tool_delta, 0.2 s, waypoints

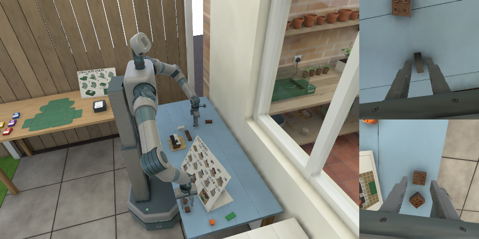R -39 1300 825, 0 100 0, -98 0 -22, 50. L 61 1339 1682, 0 100 0, 22 0 -98, 34. Base. Camera 1358, -4 60 80, 100 7 0

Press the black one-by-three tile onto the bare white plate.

L500500505500500499466 B500500500
